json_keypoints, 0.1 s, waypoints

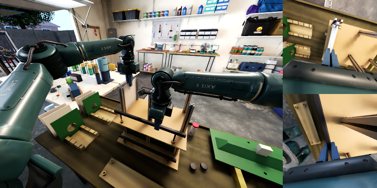R 393 55 255, 0 -1 -100, 100 -9 0, 11. L 561 258 343, 2 0 -100, -10 -100 0, 3. Base. Head 19 31. Camera 113 29 569, 81 28 -51, 33 -94 0
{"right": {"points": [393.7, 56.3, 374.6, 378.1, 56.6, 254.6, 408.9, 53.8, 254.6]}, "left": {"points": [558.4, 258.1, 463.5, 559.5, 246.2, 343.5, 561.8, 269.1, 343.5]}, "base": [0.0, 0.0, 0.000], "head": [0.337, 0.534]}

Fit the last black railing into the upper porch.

{"right": {"points": [395.8, 56.9, 368.6, 385.2, 56.8, 248.7, 405.5, 54.9, 248.6]}, "left": {"points": [561.8, 258.4, 456.3, 560.9, 247.8, 336.3, 562.9, 268.1, 336.2]}, "base": [-0.1, -0.2, 0.001]}
